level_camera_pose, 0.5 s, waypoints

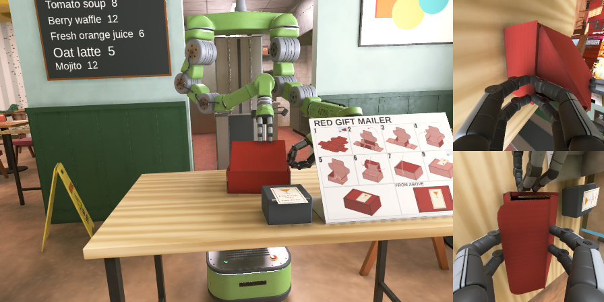R 139 216 1086, -6 88 -47, -11 -47 -88, 67, tips 18 -41 146, 18 42 146, -18 42 146, -18 -35 146. L 234 285 1035, -77 63 9, -63 -77 8, 0, tips 18 7 147, 18 -5 146, -18 -2 144, -18 11 148. Base. Camera 368, -1 22 98, 100 4 0
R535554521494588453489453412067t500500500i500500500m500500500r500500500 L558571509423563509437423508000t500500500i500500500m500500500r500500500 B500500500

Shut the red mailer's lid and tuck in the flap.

R535550522499600497488497401052t500504500i500495500m500496500r500497501 L557574509424564510436423508000t500492497i500506497m500503499r500484494
